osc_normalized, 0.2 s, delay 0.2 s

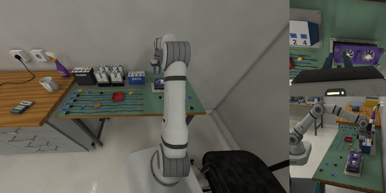R 667 -142 138, 0 -1 -100, -5 -100 1, 31. Camera 1 131 590, 67 -17 -72, -24 -97 0

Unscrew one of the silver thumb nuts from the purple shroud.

[0.014, 0.008, -0.104, 0.000, 0.000, 0.000, 0.43]
